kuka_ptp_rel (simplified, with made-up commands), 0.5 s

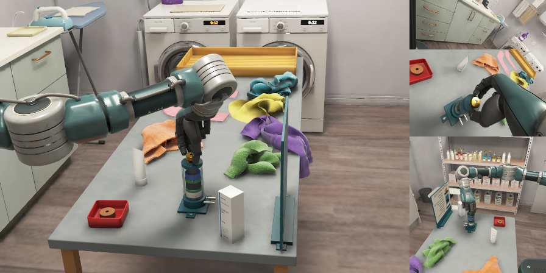R joints 89 29 -82 56 122 -92 -83, 610 -101 132, 0 0 -100, -38 93 0, 32, tips 15 24 124, 23 70 125, 7 70 126, -10 40 66, -21 39 60. Torso joints 499. Base. Camera 654 -1122 629, -1 91 -41, 100 -1 -5

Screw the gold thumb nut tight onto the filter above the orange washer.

PTP_REL {A1 -0.33, A2 3.41, A3 0.00, A4 5.46, A5 -1.02, A6 6.87, A7 9.72}
GRIP(16.3)
SET_thumb({thumb_x 0.1, thumb_y 6.3, thumb_z 0.0})
SET_index({index_x 0.0, index_y -3.7, index_z 0.1})
SET_middle({middle_x -0.1, middle_y -5.6, middle_z -0.4})
